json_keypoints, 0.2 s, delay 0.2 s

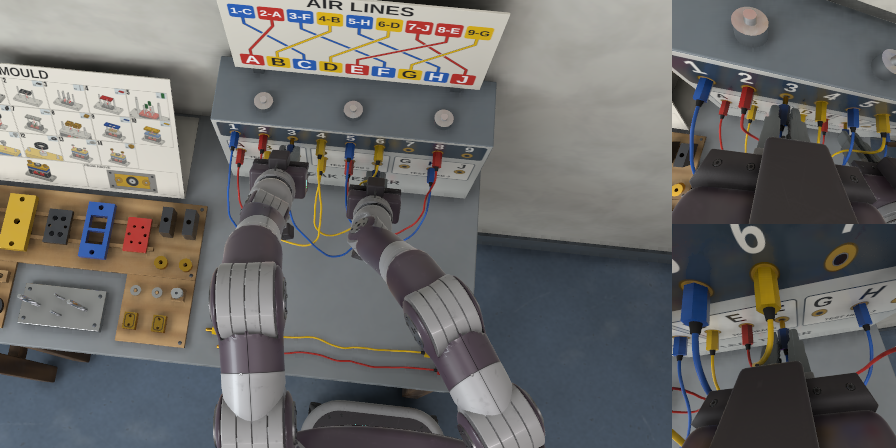R 614 75 168, 72 0 -69, 0 -100 0, 15. L 615 238 254, 73 -4 -69, 0 -100 5, 15. Base. Camera 137 97 1487, 28 3 -96, 11 -99 0
{"right": {"points": [527.0, 75.1, 251.0, 613.8, 92.8, 168.2, 613.8, 57.4, 168.1]}, "left": {"points": [527.9, 242.4, 336.4, 614.9, 220.3, 254.9, 614.9, 255.6, 252.9]}, "base": [0.0, 0.0, 0.000]}

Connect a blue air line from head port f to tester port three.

{"right": {"points": [553.1, 74.7, 252.9, 640.3, 85.0, 170.5, 640.3, 64.7, 170.4]}, "left": {"points": [553.9, 242.0, 338.0, 641.3, 227.3, 256.5, 641.3, 247.6, 255.3]}, "base": [-0.6, 0.0, 0.001]}
